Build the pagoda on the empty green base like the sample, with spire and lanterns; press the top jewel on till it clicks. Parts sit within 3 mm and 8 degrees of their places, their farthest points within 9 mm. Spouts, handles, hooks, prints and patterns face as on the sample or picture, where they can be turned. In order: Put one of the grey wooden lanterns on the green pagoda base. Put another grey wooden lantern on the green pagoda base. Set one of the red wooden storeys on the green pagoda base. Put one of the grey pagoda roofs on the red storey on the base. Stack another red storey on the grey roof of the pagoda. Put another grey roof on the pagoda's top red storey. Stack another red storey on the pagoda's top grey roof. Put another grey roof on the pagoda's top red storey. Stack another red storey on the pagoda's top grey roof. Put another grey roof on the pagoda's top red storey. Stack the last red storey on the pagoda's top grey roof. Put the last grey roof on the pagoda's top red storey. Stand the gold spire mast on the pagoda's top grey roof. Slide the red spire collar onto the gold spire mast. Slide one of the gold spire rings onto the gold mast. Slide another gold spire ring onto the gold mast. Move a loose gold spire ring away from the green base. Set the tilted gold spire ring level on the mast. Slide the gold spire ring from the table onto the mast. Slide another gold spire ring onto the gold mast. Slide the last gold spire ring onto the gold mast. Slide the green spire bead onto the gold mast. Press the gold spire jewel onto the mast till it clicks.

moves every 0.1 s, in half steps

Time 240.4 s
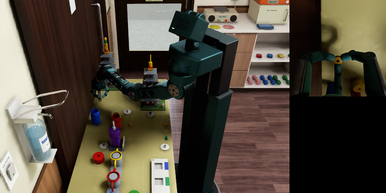C535 R422760620500600500592500461018t500483635i515508635m485509635e486714568

R500446500e499454501
R500452500e499454501
R501454499e499456501
R501456499e500456500
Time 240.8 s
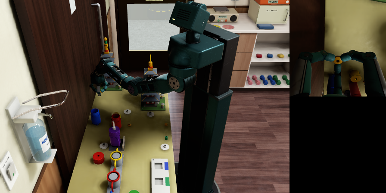C535 R422749620500600500592500461018t500483635i515508635m485509635e486704568

R500458500e500454500
R500458500e500454500
R500452500e499454501
R500454500e499456501
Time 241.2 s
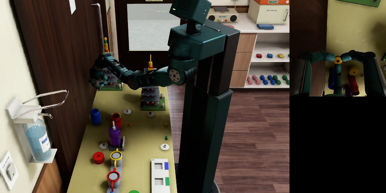C535 R422739620500600500592500461018t500483635i515508635m485509635e486694568

R500456500e499456501
R500460500e500456500
R500456500e500456500
R501458499e500458500
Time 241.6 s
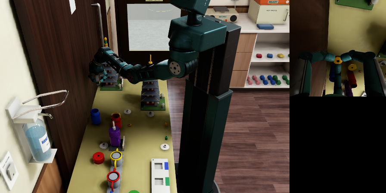C535 R422730620500600500592500461018t500483635i515508635m485509635e486685568

R501456499e500456500
R500454500e500454500
R500452500e499454501
R500456500e499456501
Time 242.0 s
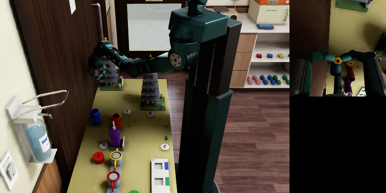C535 R422720620500600500592500461018t500483635i515508635m485509635e486675568

R500458500e500458500
R500460500e500458500
R500458500e500458500
R501456499e500458500
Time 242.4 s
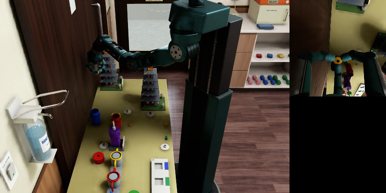C535 R422711620500600500592500461018t500483635i515508635m485509635e486666568

R501456499e500456500
R500456500e500454500
R500454500e499454501
R500456500e499456501
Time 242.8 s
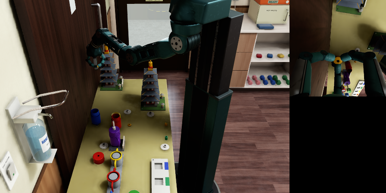C535 R422701620500600500592500461018t500483635i515508635m485509635e486656568

R500460500e500458500
R500458500e500458500
R500456500e500458500
R500456500e500458500
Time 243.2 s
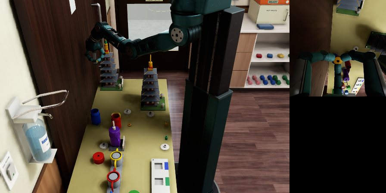C535 R422693620500600500592500461018t500483635i515508635m485509635e486647568

R501458499e500458500
R500462497t500503499m507495495e500458500
R499470499e500458500
R500476500e500468500
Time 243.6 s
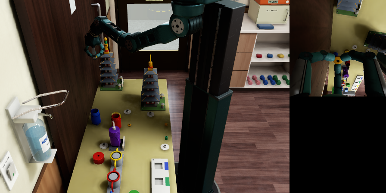C535 R422685620500600500592500461018t500483635i515508635m485509635e486638568

R500482500e500480500
R500490500
hold
hold
hold
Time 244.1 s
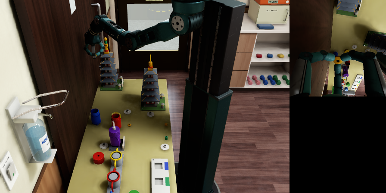C535 R422683620500600500592500461018t500483635i515508635m485509635e486635568

R516492501
R531486502500502500500
R557482505500508500500
R578478506500514500500
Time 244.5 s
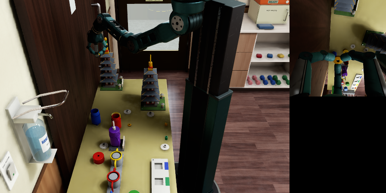C535 R428681620500600500591500458018t500483635i515508635m485509635e490640568

R596478504499516499500
R605480501499516499500
R607486498499516499500
R609488497499516499500
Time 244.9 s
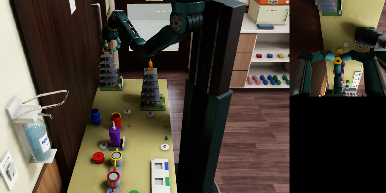C535 R450677621499600500585501448018t500483635i515508635m485509635e501651566

R609490497499514499500
R609490497499512499500
R609492497499512499500
R609494497499512499500
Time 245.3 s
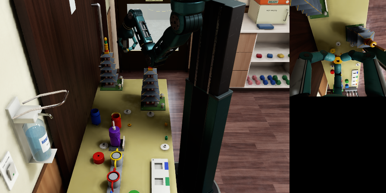C535 R473675620499600500579501439018t500483635i515508635m485509635e513659565

R609498497499512499500i492495494m507495495
R609498497499512499500m507495495
R600502497499512499500m507494495
R589506497500512497500i493495494m507494495
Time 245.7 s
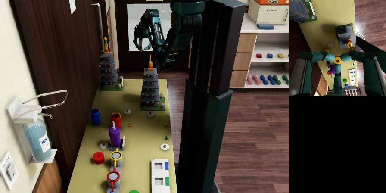C535 R496674619499600500574501432018t500483635i514508635m485509635e525663563

R564510498500510497500m507494495
R538512498499506499500m507494495
R516510498m507494495
Rm507494495
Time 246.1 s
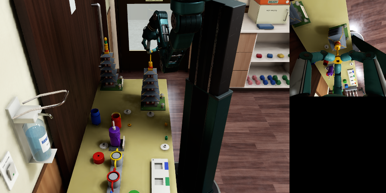C535 R506677619500600500570500429018t500483635i515508635m485509635e530666561

Rm507494495
Rm507494495
Rm507494495
R499506501m507494495
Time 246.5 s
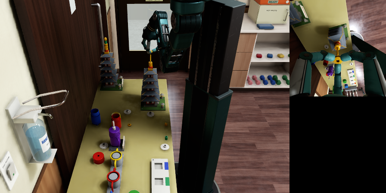C535 R506677619500600500570500429018t500483635i515508635m485509635e530666561

R499514501m507494495
R499518501m507494495
R500518500m507494495
R500516500m507494495
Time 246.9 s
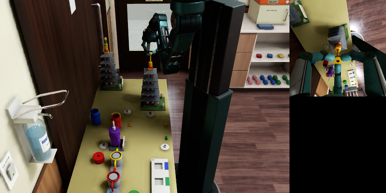C535 R506680619500600499570499429018t500483635i515508635m485509635e530667559

R500516500m507494495
R500522500m507494495
R500532500m507494495
R500536500i493495495m507494495
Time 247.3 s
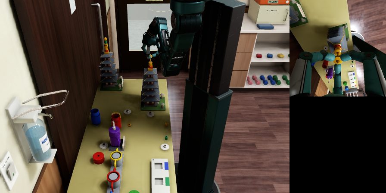C535 R506686619500600499570499429018t500483635i515508635m485509635e531668557

R500534500i493495495m507494495
R501530499i493495495m507494495
R501524499m507494495
R500518500m507494495
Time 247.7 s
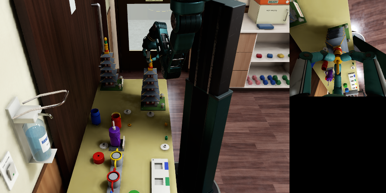C535 R506692619500600499570500429018t500483635i515508635m485509635e531670553

R500514500m507494495
Rm507494495
Ri493495495m507494495
Ri493495495m506494496
Ri493495495m506494496
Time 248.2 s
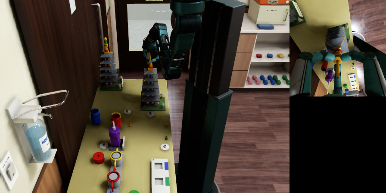C535 R506693619500600500570500429018t500483635i515508635m485509635e532670552

Ri493495495m506494496
Ri493495495m506494496
Ri493495495m506494496
Ri493495495m506494495
Ri493495495m506494495
Ri494496496m505495496
R500500500t500501500i498498499m502498499
R500496500t500499500i501500500m499500500
hold
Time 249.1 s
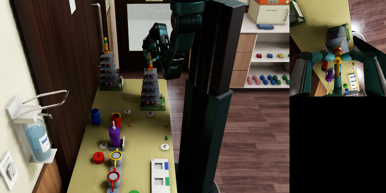C535 R506693619500600500570499429019t500483636i515509636m484509636e532670552

Rt500498500i502501500m498501500
R500486500t500497500i502501500m498501500
R500468500t500494500i505503500m495503500
R500448500m496502500
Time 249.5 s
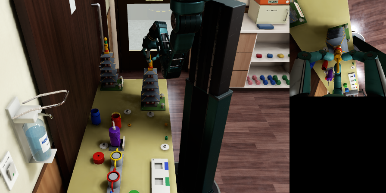C535 R506690619500600500570500429025t500479636i517510636m482511636e531670554

R499436499
R494438486i502501501m499501501
R487448471500500500500t500499501
R477472449500496500500
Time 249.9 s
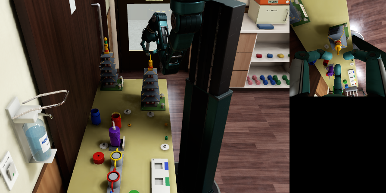C535 R505677616500600500570500429032t500476636i521512636m479512636e529667559

R468498435500494500500
R462532427499490499500
R459562430499486499500
R461582437499484501500
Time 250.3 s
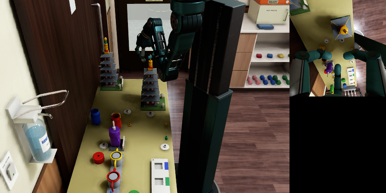C535 R497683602501600500575499434033t500475637i521512637m479512637e528672547

R465590444499486501500
R468592447500486500500
R468596450501486501500
R470598451501488501500
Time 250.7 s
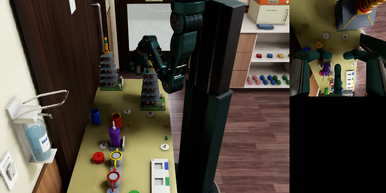C535 R489703590501600500582500443033t500475637i521512637m479512637e533677530

R471598452500488500500
R471598452499490501500
R472596454500490503500
R472598454501490501500
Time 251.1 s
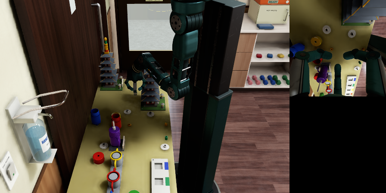C535 R483724580501600500586499450033t500475637i521512637m479512637e538678520

R471596452501492501500
R471598452500492503500
R474598452499492501500
R475592457500492500500
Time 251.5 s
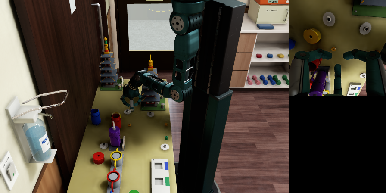C535 R477746569501600500589499455033t500475637i521512637m479512637e540678517

R478584462501492501500
R485566475500494503500
R491544486500494503500
R497520494
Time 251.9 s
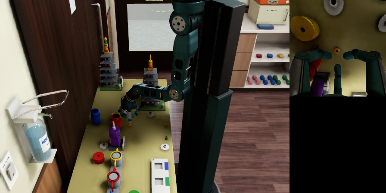C535 R474760564500600500591500459033t500475637i521512637m479512637e538678519

R500506497500498500500
R500500500
hold
hold
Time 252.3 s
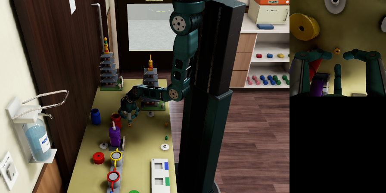C535 R473761563500600500592500461033t500475637i521512637m479512637e538678519

hold
R500510500
R499522499
R499532499
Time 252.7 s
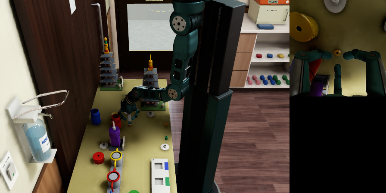C535 R473764563500600500592500461033t500475637i521512637m479512637e537678520

R499538499t500504500i497499500m503498500
R497534500500500503500t500506500i496497500m505497500
R500528500
R500520500500500500500t500504500i495497500m505497500
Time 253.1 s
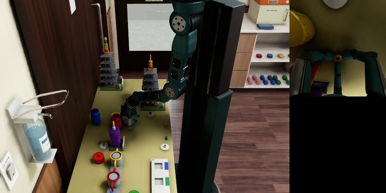C535 R473772563500600500592500461023t500480637i518510637m483510637e534678522

R500514500t500503500i495497500m505497500
Rt500503500m505497500
Rt500500499i499499499m501499499
Rt500502497i496498496m504498496
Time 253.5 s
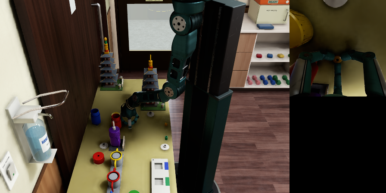C535 R473773563500600500592500461019t500481637i515509637m485509637e533678523

Rt500505496i493496494m507496494
Rt500506496i492495494m508495494
R500498500
R499486501500502500500
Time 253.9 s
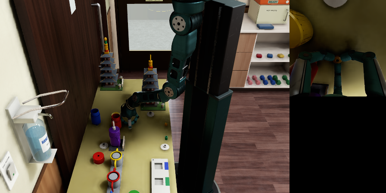C535 R473772563500600500592500461018t500482636i514508635m486508636e533678523

R500472503500504500500
R496450510500506500500
R493430518500506500500
R485412521500502500500
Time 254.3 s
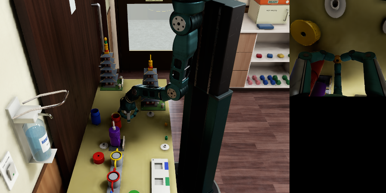C535 R472760566500600500590500457018t500482635i514508635m486508636e536678521

R478404517500498500500
R471400513500494500500
R469400509499490499500
R469398506499488499500
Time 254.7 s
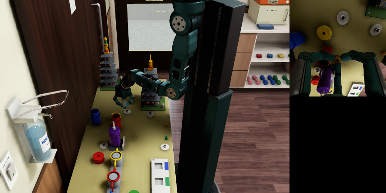C535 R466738568499600500593500462018t500482635i514508635m486508636e535678521

R469400503500488500500
R469400503500488500500
R469402503499488499500
R467400502499488499500
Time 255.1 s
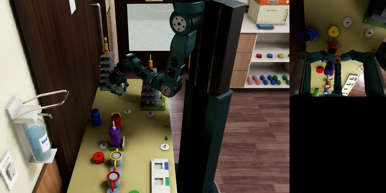C535 R459716569499600500596501471018t500482635i514508635m486508636e529677526

R467400502499488499500
R467400502500486500500
R467400502500486500500
R469400500499488499500
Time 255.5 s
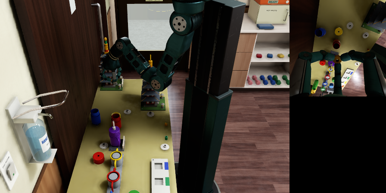C535 R452694569499600500598501480018t500482635i514508635m486508636e517674533

R470402502499488499500
R472408503500490500500
R475418503500492500500
R482438502499494499500i493495496m507494495
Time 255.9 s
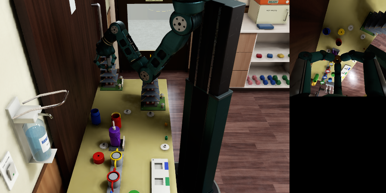C535 R446675570499600500599501487018t500482635i514508635m486508636e504666542

R489462503
R496482501i493495496m507494495
Ri493495496m507494495
Ri494495496m507494495
Ri494495495m507494494
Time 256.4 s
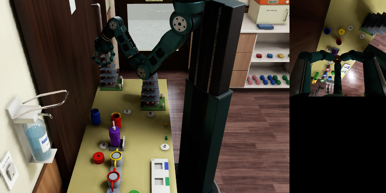C535 R446672570500600500599500488017t500482636i514508636m486508636e500663544

Ri494495495m507494494 B499500500
Ri494495495m507494494 B493500499
R500500500i494495496m507494495 B483500498
Ri494495496m507494495 B471500492
